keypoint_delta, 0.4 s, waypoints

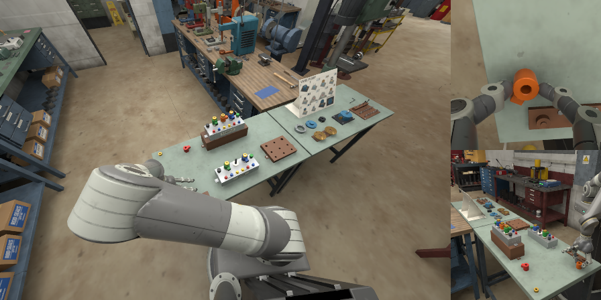R -295 826 299, 4 100 2, 93 -5 38, 32, tips 0 -29 176, 30 125 157, 0 27 179, -30 124 157. Base. Camera 867, 0 81 59, 100 0 0

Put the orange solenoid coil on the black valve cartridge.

R502488501517499506484500493t500516494i500493506m500476490r500493506 B500500500
